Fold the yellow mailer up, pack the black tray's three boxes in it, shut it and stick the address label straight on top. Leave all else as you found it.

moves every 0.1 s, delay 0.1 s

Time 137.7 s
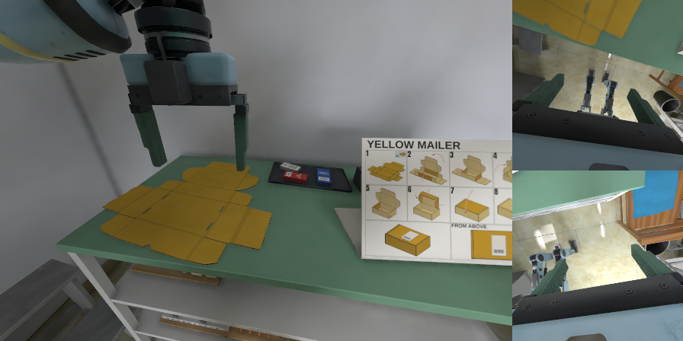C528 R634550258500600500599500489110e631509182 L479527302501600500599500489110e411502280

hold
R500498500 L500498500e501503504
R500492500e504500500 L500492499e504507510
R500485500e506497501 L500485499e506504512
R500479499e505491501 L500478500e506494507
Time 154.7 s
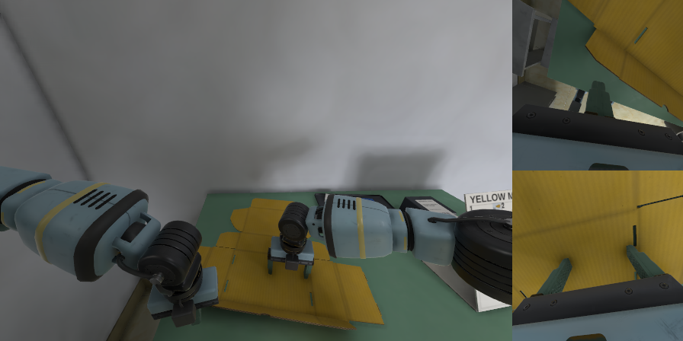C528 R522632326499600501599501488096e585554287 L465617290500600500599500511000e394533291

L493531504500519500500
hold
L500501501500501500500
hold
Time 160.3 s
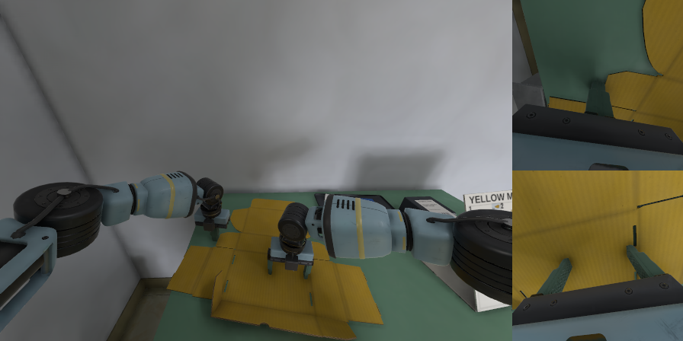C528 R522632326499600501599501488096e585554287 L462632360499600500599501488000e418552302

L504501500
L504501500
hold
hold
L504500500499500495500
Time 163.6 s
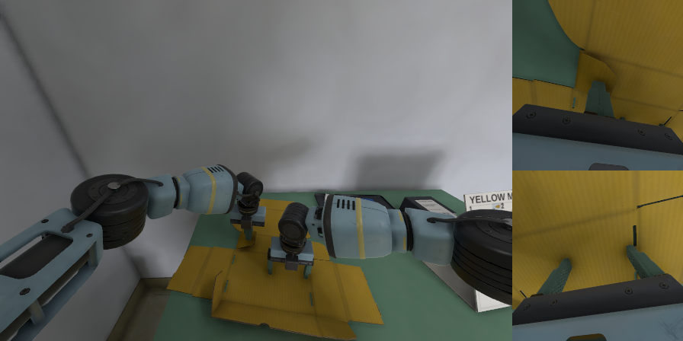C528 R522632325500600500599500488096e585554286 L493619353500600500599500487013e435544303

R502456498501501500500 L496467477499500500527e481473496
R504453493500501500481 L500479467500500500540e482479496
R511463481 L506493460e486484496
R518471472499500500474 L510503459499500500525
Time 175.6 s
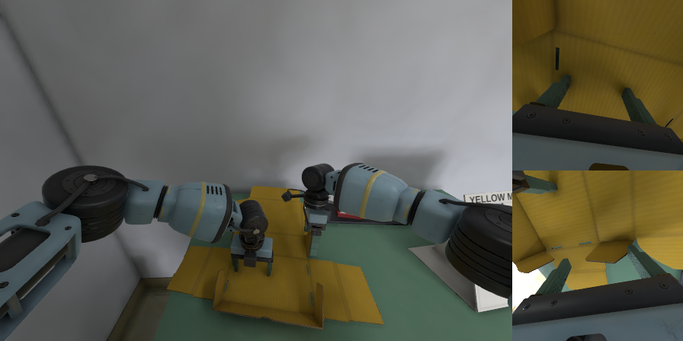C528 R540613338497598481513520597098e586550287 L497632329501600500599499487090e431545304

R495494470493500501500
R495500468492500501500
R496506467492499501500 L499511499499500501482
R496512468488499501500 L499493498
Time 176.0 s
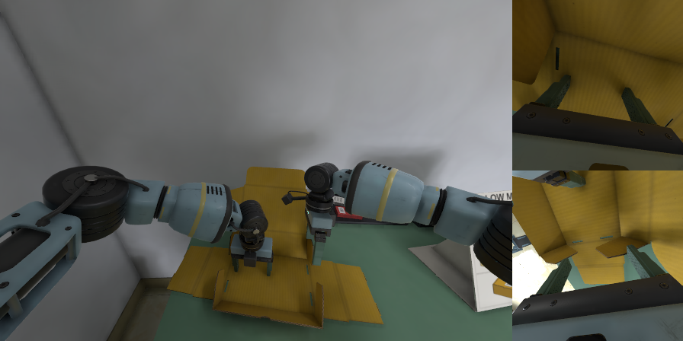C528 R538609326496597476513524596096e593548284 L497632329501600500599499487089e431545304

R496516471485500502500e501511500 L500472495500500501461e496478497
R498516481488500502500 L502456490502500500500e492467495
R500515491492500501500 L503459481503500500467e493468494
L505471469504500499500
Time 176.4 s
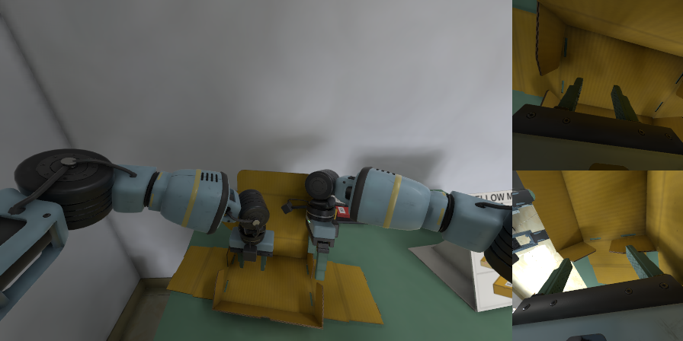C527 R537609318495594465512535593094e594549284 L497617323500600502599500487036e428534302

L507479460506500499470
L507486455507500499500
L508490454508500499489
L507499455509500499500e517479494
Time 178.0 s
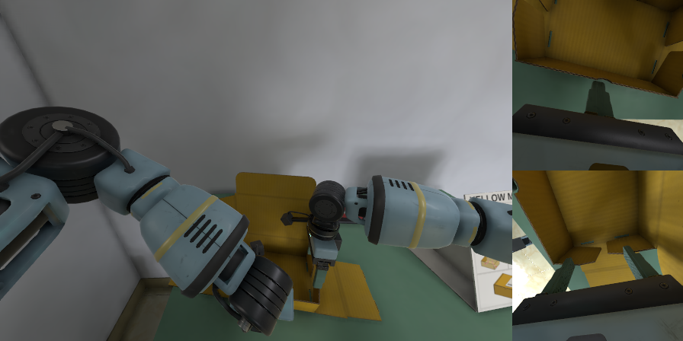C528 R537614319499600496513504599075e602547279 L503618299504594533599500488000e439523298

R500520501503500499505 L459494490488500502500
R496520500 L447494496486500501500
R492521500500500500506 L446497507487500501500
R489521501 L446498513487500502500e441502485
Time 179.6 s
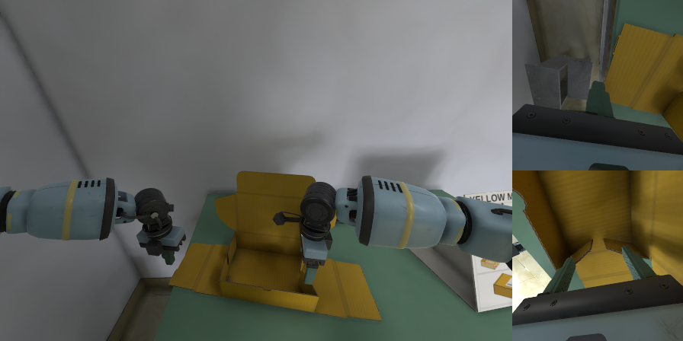C528 R532614321500600500513500599081e598548282 L433628333500600499599500488000e383542285

L501520504
L501511501
hold
hold
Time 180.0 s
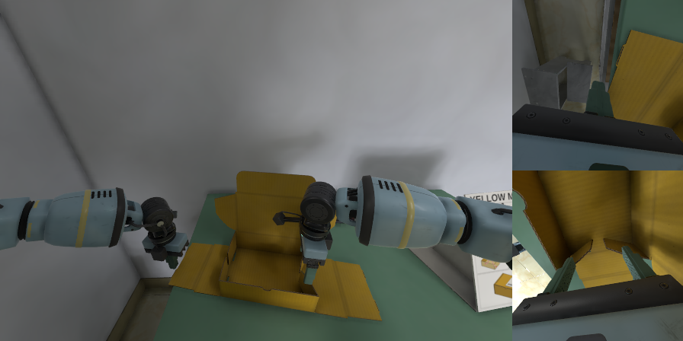C528 R532614321500600500513500599081e598547282 L433633334500600500599500488000e383546285

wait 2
R503516498499500500517 L503500504500502500500
R503513497e500502500 L507500506500503500500
R503513497 L509500504
L509500501
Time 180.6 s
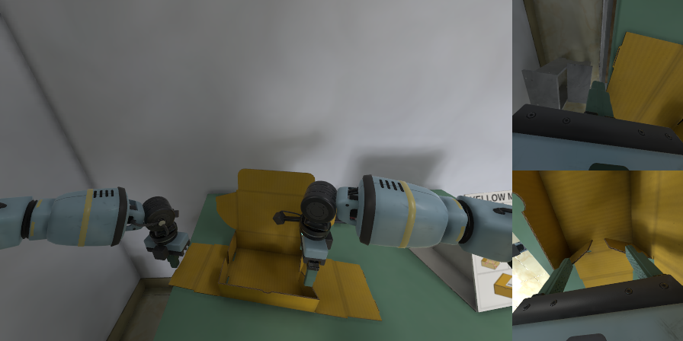C528 R532613320499600500513500599097e598546281 L435633335500600500599500485000e385546287

L506501500
hold
hold
L505498500499501496500
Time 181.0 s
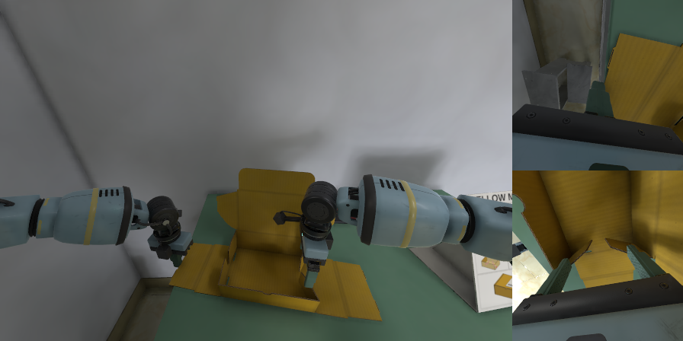C528 R532613320499600500513501599097e599546281 L436633335499600500599501485000e386546287

L505494500498501491500
L506491500498500485500
L507489500498500481500
L507490499497500480500
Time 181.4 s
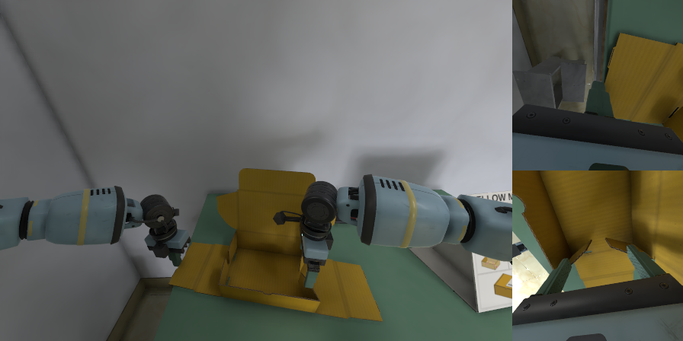C528 R532614320499600500513500599098e599546281 L437630335514599498598486485000e380548283

L508488500496500480500
L513485499496500480500
L517484498497500481500
L521485498498500487500
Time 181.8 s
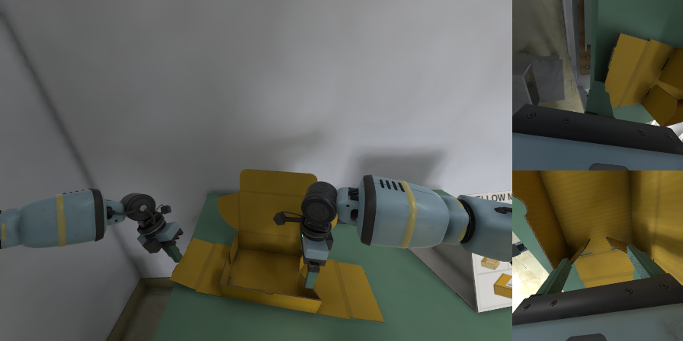C528 R532614320499600500513500599098e599547281 L440624334542591493590457487000e375552278

L523487497
L518493498
L508499500
hold
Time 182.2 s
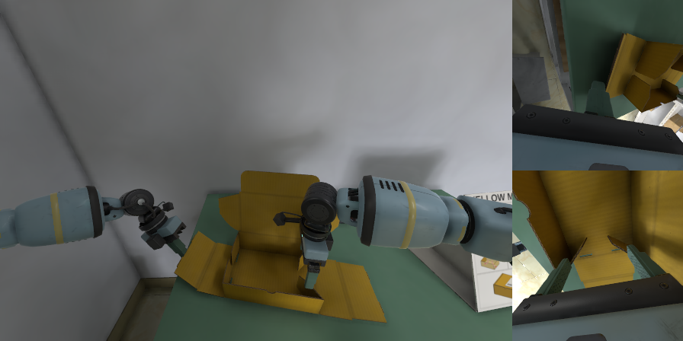C528 R532614320499600500513500599098e598547281 L446620333549587492586451487000e375552278

hold
R502515499 L512490499e503492503
R502516499 L523478497500500500515e506488506
L529476497e508487507
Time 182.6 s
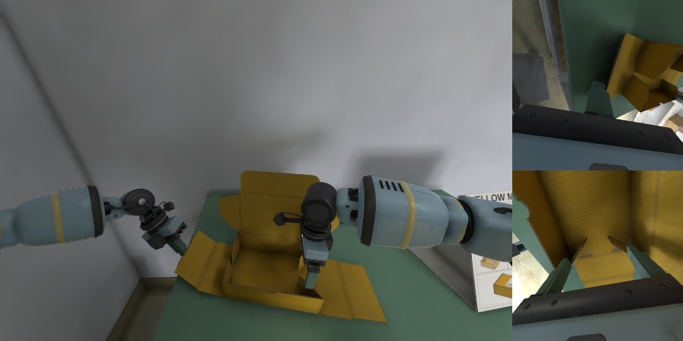C528 R532614320499600500513500599097e599547281 L450616333549587492586450487000e377549279

R503516499 L529480497500500500540e509490508
L533485498e514490512
R503517499 L536491499500500500534
L537495501
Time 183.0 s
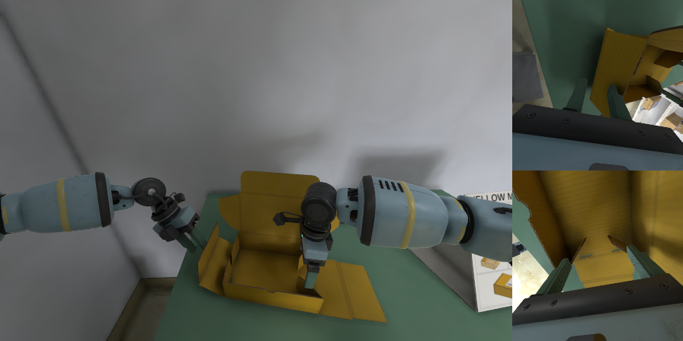C528 R532614320499600500513500599097e598547281 L463608331549587492586450487046e382545284

R503517498499500499497 L533501502500500500527
L527506502
L522510502
L518513501
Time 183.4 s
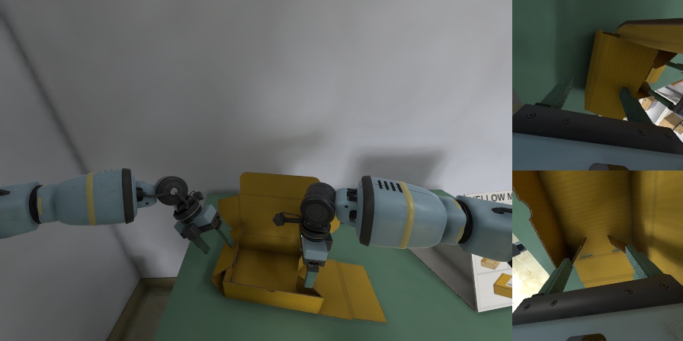C528 R532614320500600500513501599093e598547282 L475608331549587492586450486081e389545290

L516514500500499500481
L513510500499499498500
L512505500499500496476e503503502
L511504500
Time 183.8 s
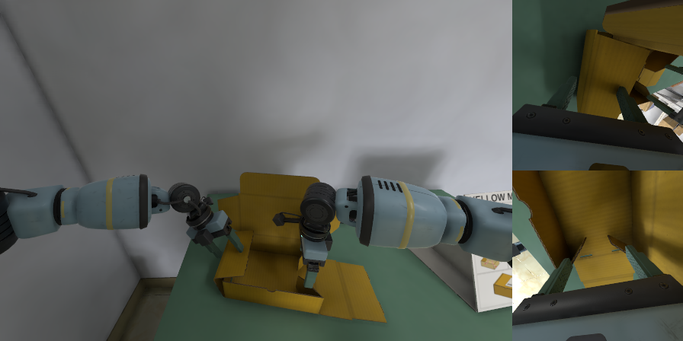C528 R532614320499600500513501599093e598547282 L482612331551585492584448487056e393548292

L511506499500500502500
L509510499501500512500
L507513500503500522500
L504515501504500528500
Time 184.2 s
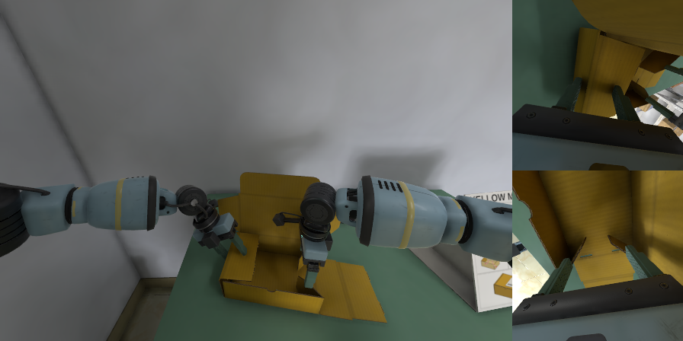C528 R532614320500600499513501599093e598547281 L486615330543590493589457487054e402543296

L501516502505500530493e553476515
L498518502504500524500e546485511
L497520502503500517492
L494522502501501510500
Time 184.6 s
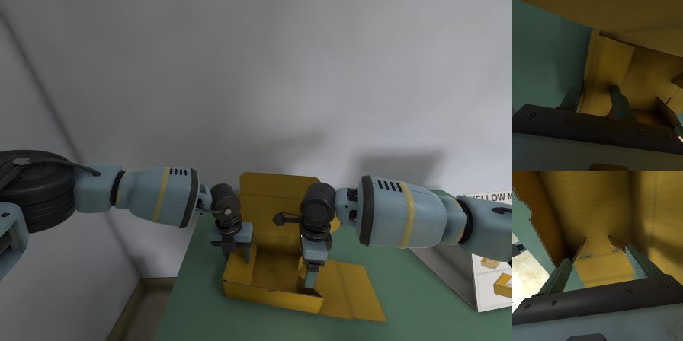C528 R532614320499600499513501599093e598547282 L486622330506600499599494485043e419537301

L493520501500501505486
L493512502
L494505502500500500484
L492505502
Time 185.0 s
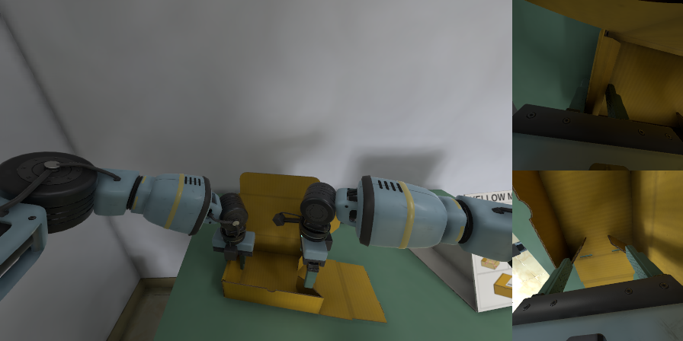C528 R532614320499600500513501599093e598547282 L484627330501600500599499484029e420539302

L492505502500500502490
L493506502500500503490
L493506502500500503490
L493506502500500503490
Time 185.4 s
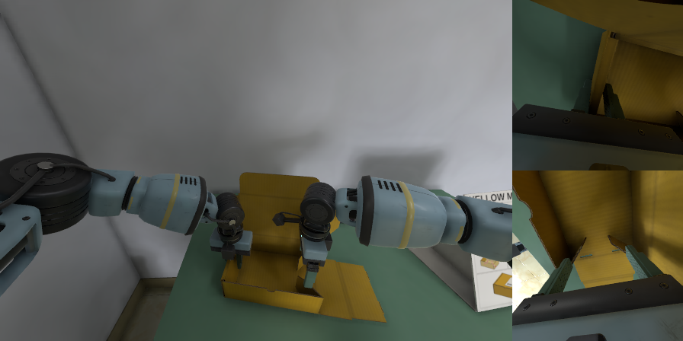C528 R532614320499600499513501599093e598547282 L483627331503600499599497485020e418539301

L494506502500500503491
L495506502500500503491
L496506501500500503493
L498506501500500502495
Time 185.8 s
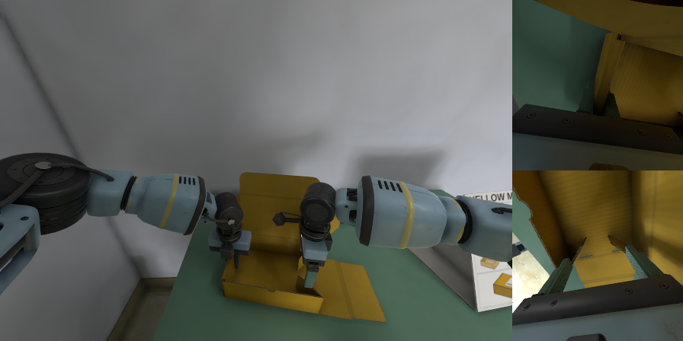C528 R532614320499600499513501599093e598547282 L482627331501600500599499485010e419539301

L498506501500500501495
L498505501500500501495
L499506501500500501504
R503515499 L499509501
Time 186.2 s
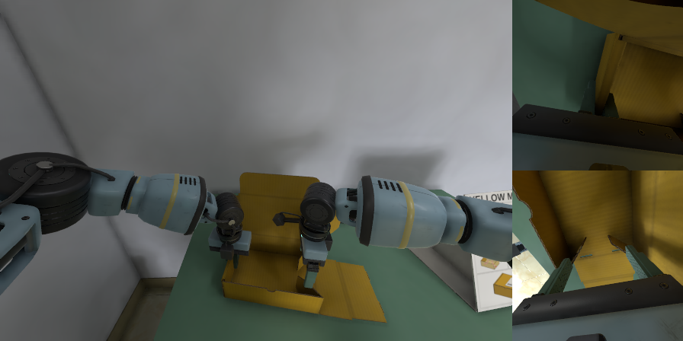C528 R532614320499600499513501599093e598547282 L482627331500600500599500485009e419539301

R503514499 L499513501
L499516501
L499518500
L500519500
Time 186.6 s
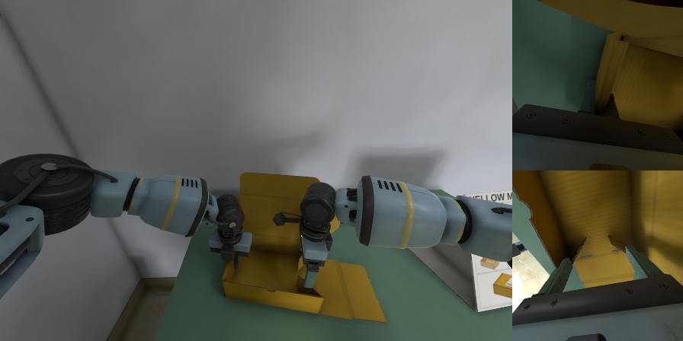C528 R532614320499600499513501599093e598547282 L482629331500600501599500485010e419540302

L500519499
hold
hold
R504493500500501500500 L500509500499500500490
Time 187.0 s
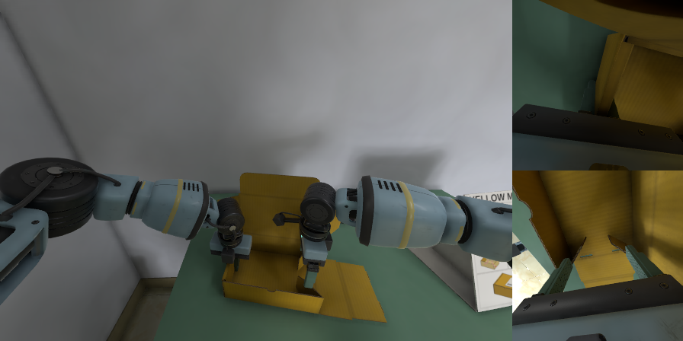C528 R532614320499600499513501599093e598547282 L482631331500600501599500485009e420541302

R508476499500504500473 L500507501500500500500
R520472499501515500500
R533484495501527500460e527487482
R541493493500534500464
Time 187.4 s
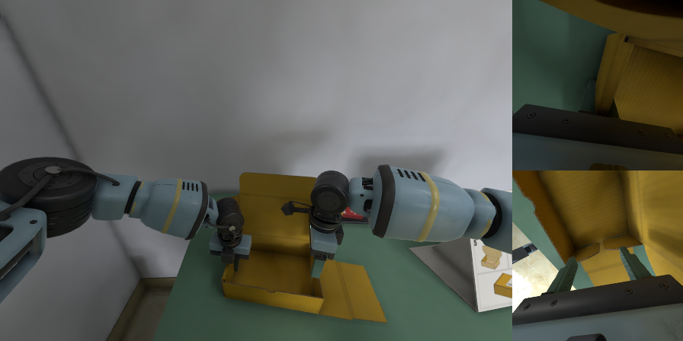C528 R541605318500600500535500594059e605542277 L482631331500600501599500485009e420541302

R543496493500536500460
R542499493500537500500
R541502494500537500481e527500476
R541507496499536500500e523500477
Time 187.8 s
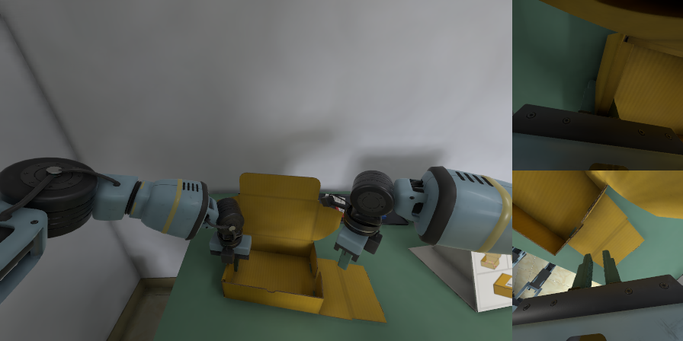C528 R559604315500600501579500561011e618541266 L482631331500600501599500485009e420541302

R541511497499536500496
R540512498500536500500
R539515496500536500495
R536516498500533500500
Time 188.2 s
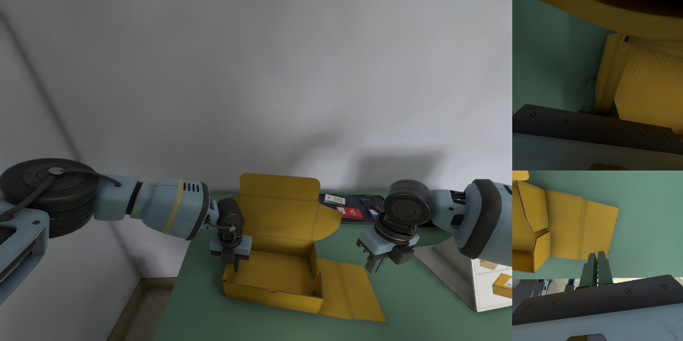C528 R576609314499600500599500511000e627544256 L482632331500600501599500485009e420541302

R531520498500528500500
R519530499500517499500e505509494
R506538500e499511503
R500541502e497514506
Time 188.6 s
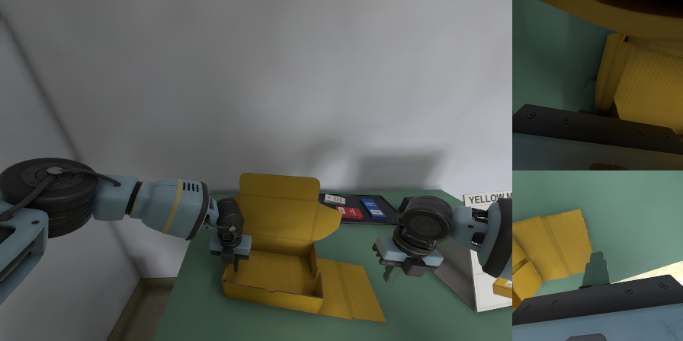C528 R585621313500600500599500484000e630548253 L482631331500600501599500485009e420541302

R500538502e497514505
R501530501
R500519501
R499510501
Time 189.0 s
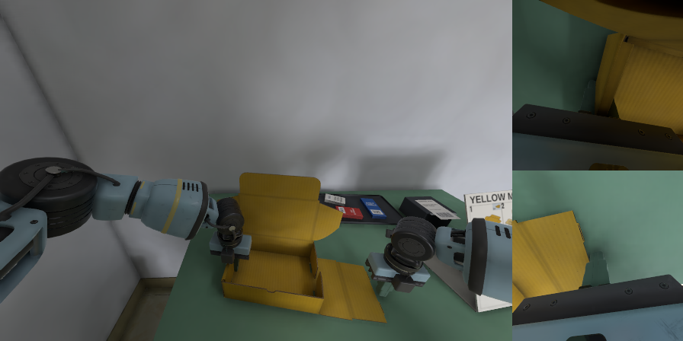C528 R585633313500600500599500485000e629553255 L482631331500600501599500485009e420541302

hold
R500506500
hold
R499506501
R498503503
R496501505
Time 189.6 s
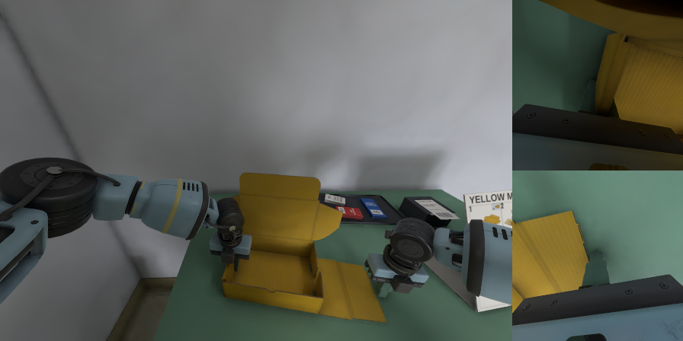C528 R585633313500600500599500485000e629553255 L482631331500600501599500485009e420541302

R493500506
R491500505
hold
R495500502500499501500
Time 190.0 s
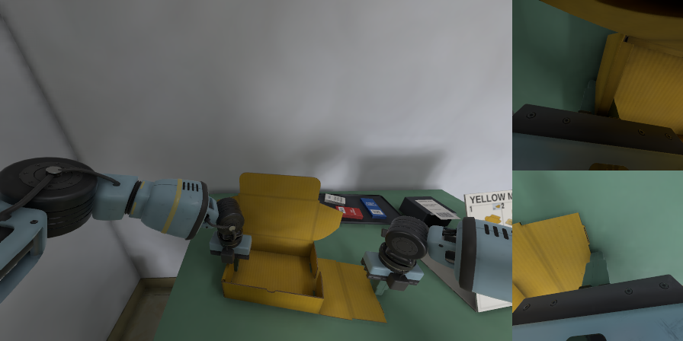C528 R583633314501600500599499484000e627553257 L481631331500600501599500485009e419541302

hold
hold
R495499502501499505500
R495497502502499510500
R495495502502500515500
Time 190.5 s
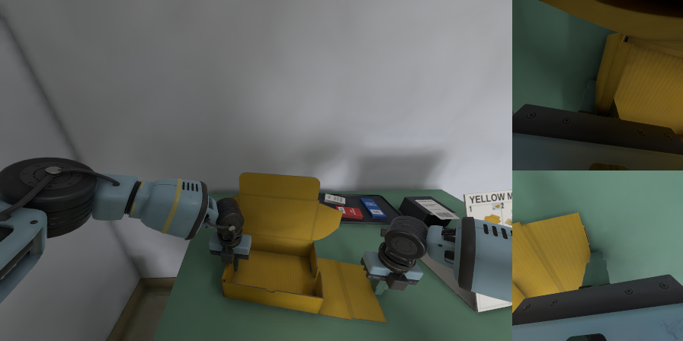C528 R583632314495600501599505485000e629554255 L481631331500600501599500485009e419541302

R494493501503500519500
R492489502504500521500
R489485502504499520500
R485483503503499521500e507502487
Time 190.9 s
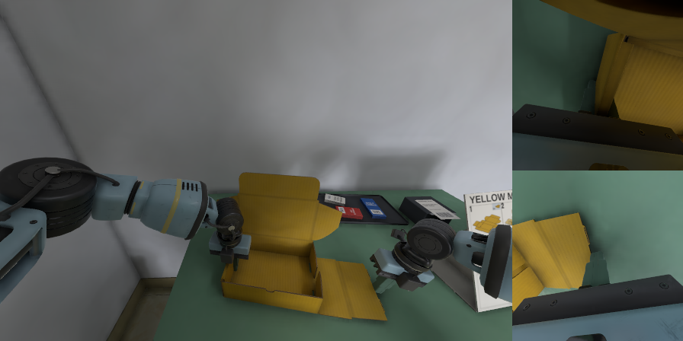C528 R582629315472596505595529485000e634556246 L481631331500600501599500485009e419541302

R481483504503499520500
R476485504502500514500
R474488504
R483492503
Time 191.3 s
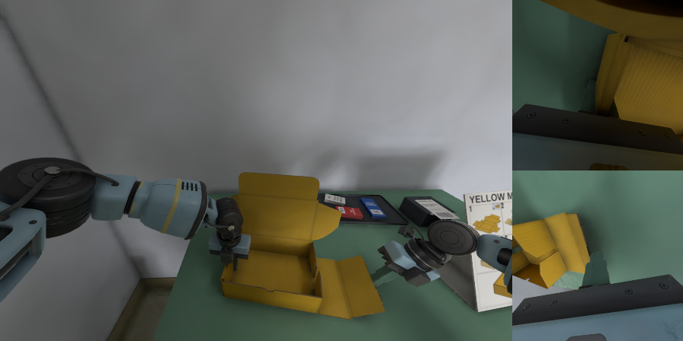C528 R575622316451587507586549486000e635556245 L481631331500600501599500485009e419541302

hold
hold
hold
R488489503
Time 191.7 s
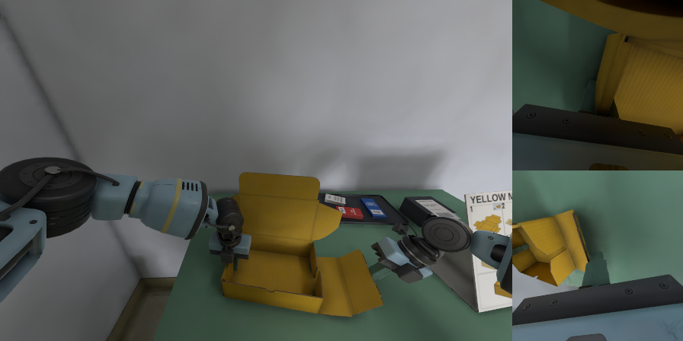C528 R572620316451587507586550487000e635556245 L481631331500600501599500485009e419541302

R478478505500500501515
R473475506
R473479505500499500535
R472485505e491490515
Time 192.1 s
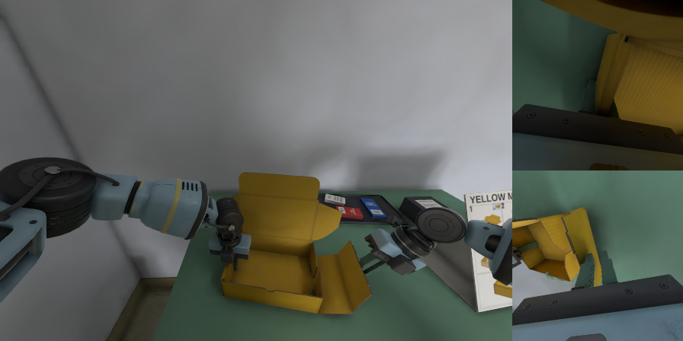C528 R562611317451587507586550487029e632553250 L481631331500600501599500485009e419541302

R472490505500500500534
R470496506
R470501506500500500526
R474506505
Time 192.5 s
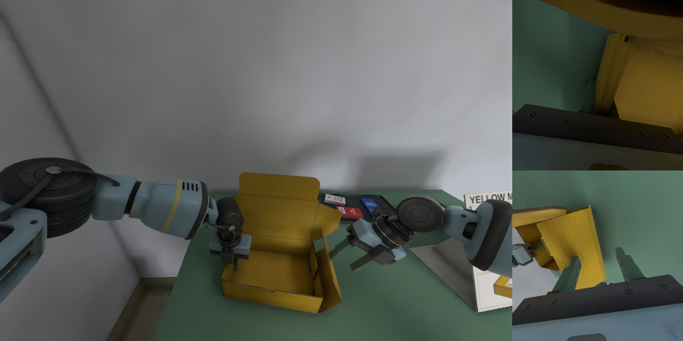C528 R551608319451587507586550487069e627551257 L481631331500600501599500485009e420541302

R479509504
R484513504
R486515503500500500482
R488511503500500502500
